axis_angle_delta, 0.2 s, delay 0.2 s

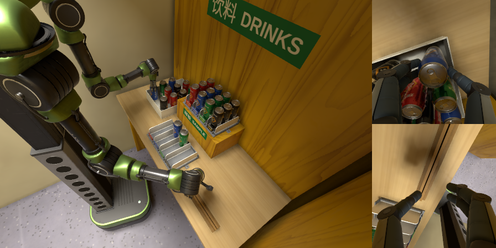R 474 -379 130, 0 -1 -100, -71 -70 1, 49, tips 0 -33 145, 12 32 146, -12 33 146. L 424 422 132, 0 0 -100, 13 99 0, 49, tips 0 33 145, 12 -33 146, -12 -33 146. Base. Camera 293 -662 1010, 23 60 -77, 96 -29 6

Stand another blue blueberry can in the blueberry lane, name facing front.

right position: 0.0 0.0 0.0; gripper: 4.9; thumb: 0.0 0.0 0.0; index: 0.0 0.0 0.0; middle: 0.0 0.0 0.0
left position: 0.1 -0.3 8.5; rotation: 0.70 -0.67 -0.22 0.1; gripper: 3.4; thumb: 0.0 -2.0 -0.5; index: 0.0 1.6 -0.4; middle: 0.0 1.8 -0.4
base: 0.0 0.0 0.0
